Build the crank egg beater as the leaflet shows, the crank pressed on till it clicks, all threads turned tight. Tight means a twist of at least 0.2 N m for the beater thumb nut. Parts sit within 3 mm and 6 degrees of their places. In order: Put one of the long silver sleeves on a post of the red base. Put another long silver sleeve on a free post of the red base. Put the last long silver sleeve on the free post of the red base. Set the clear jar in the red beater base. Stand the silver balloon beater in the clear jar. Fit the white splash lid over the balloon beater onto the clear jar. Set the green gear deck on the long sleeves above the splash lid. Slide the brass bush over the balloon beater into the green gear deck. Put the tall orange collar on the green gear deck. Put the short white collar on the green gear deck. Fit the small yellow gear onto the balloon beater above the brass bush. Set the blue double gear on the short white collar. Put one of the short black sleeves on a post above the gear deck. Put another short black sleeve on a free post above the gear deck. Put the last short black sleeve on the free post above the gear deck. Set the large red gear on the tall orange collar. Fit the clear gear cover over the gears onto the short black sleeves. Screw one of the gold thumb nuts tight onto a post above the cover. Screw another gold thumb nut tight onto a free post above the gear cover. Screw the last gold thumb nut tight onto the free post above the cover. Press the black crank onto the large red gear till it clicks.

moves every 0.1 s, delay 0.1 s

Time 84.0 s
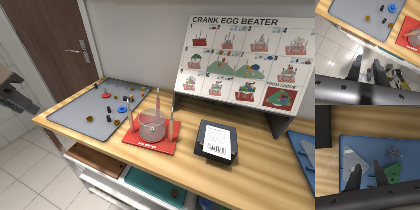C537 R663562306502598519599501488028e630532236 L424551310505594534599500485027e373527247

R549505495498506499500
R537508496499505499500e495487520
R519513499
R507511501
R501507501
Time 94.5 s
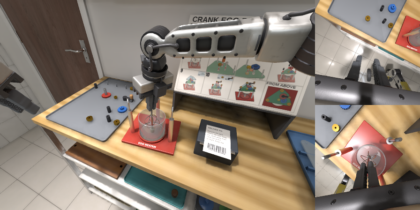C537 R495573338491599513582500557005e565511300 L424551310505594534599500485027e373527247

R500501499
hold
hold
R501502501
R501505501
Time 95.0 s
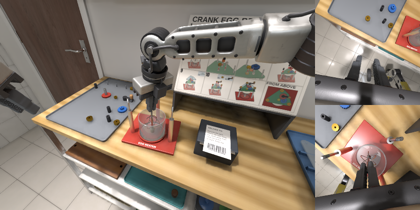C537 R495573338491599513582500558005e565511300 L424551310505594534599500485027e373527247

R500506501
R500506500
hold
hold
R500501500500500500513
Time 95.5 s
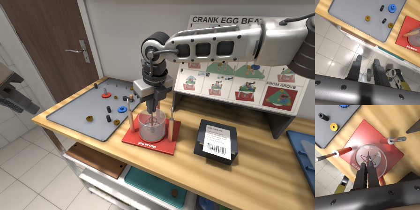C537 R495575338491599514582500558005e565512301 L424551310505594534599500485027e373527247

hold
hold
hold
R500498500
R500490500
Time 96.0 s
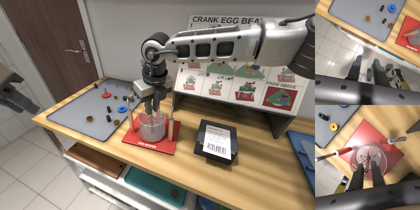C537 R495576338491599513582500557018e565512301 L424551310505594534599500485027e373527247

R500479500
R500466500
R503457499500500500526
R515463494500502500500
R529476487500503500500
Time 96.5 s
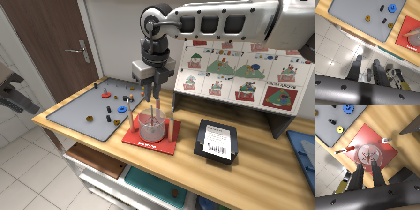C537 R497560338490599514582500557036e566507299 L424551310505594534599500485027e373527247

R541491482499504500500
R547502479499505500500
R549507478500506500500
R549508478500506500500e547501476
R549508478500506500500
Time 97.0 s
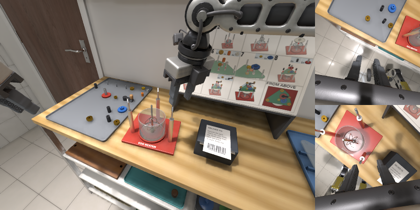C537 R520557327491599515587500550044e587504290 L424551310505594533599500485027e373527247

R549508478499506499500
R550509478499506499500
R550508478500506500500
R549508477500506500500
R549508477499505499500
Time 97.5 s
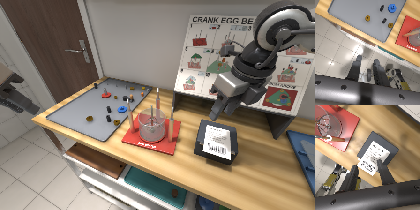C537 R546562315493598516592500540044e611509274 L424551310506594533599500485027e373527247

R549508478499505499500
R549507479500506499500
R549507478500506500500
R550507478499506500500
R550508478499506499500
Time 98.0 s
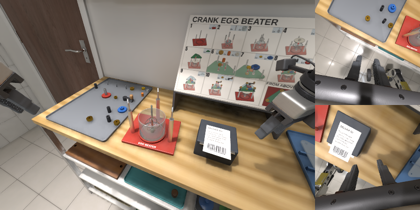C537 R573566303494598517595501530044e627524249 L424551310506594533599500485027e373527247

R549508478500506499500
R549508478500506499500
R550507478499505499500e497534459
R550507479499505500500e494531461
R549508479500506500500e491520463
